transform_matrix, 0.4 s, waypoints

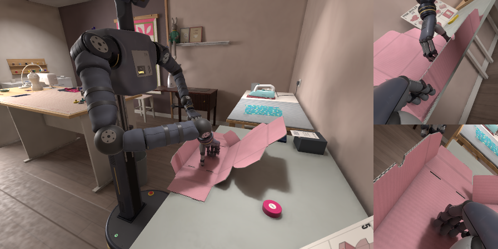R 451 -42 876, 0 0 -100, 5 100 0, 71, tips 16 2 124, 21 91 125, 4 85 124, -12 90 122, -28 92 108. L 294 206 892, 24 -25 -94, -65 67 -35, 96, tips 15 12 123, 21 -106 124, 4 -106 125, -12 -106 122, -29 -105 102. Base. Camera 637 -700 1316, -37 85 -37, 92 39 -1
right matrix: -0.999 0.046 0.003 0.451 0.046 0.999 0.001 -0.042 -0.003 0.002 -1.000 0.876; gripper: 0.071; thumb: 0.016 0.002 0.124; index: 0.021 0.091 0.125; middle: 0.004 0.085 0.124; ring: -0.012 0.090 0.122; little: -0.028 0.092 0.108
left matrix: -0.718 -0.652 0.242 0.294 -0.696 0.673 -0.252 0.206 0.002 -0.349 -0.937 0.892; gripper: 0.096; thumb: 0.015 0.012 0.123; index: 0.021 -0.106 0.124; middle: 0.004 -0.106 0.125; ring: -0.012 -0.106 0.122; little: -0.029 -0.105 0.102
base: 0.000 0.000 0.000

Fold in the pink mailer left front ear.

right matrix: -0.999 0.053 -0.008 0.449 0.053 0.999 -0.002 -0.046 0.008 -0.003 -1.000 0.859; gripper: 0.069; thumb: 0.015 0.005 0.124; index: 0.021 0.090 0.125; middle: 0.004 0.089 0.125; little: -0.028 0.092 0.109
left matrix: -0.719 -0.654 0.237 0.346 -0.695 0.675 -0.247 0.188 0.001 -0.342 -0.940 0.890; ring: -0.014 -0.107 0.122
base: 0.000 0.000 0.001
